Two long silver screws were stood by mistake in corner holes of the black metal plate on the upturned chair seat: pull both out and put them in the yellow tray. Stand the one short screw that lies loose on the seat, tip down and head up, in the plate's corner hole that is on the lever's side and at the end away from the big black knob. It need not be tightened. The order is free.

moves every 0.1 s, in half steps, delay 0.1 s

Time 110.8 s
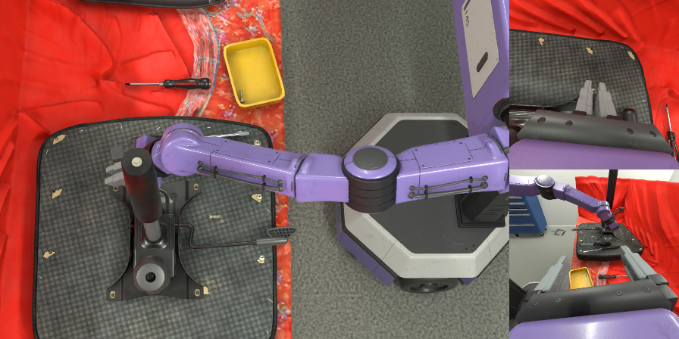C569 R504816494492526404402480502094e583765546 L446864390433574503504500600013e561801365

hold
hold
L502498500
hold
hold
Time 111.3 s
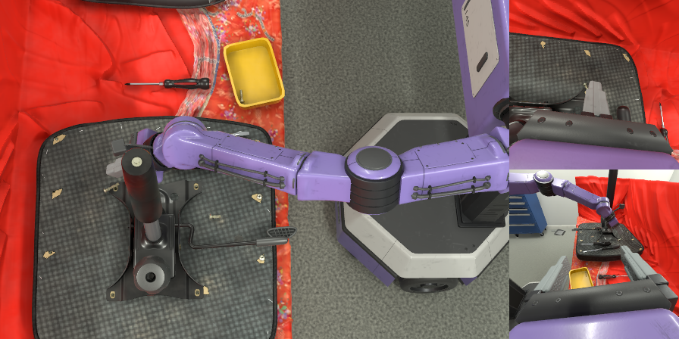C569 R504816494492526404402480502094e583765546 L447862390433574503504500600000e561799364

hold
hold
L500500500500500500530
hold
hold
hold
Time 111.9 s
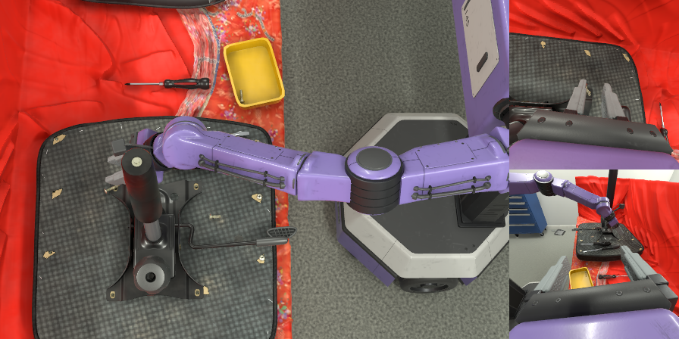C569 R504816494492526404402480502094e583765546 L447862390433574503504500600030e561799364

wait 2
L497504497500496502492
L493508494499492506500
L486518489499484514500
L479526485498476520500
L474536480499470524500
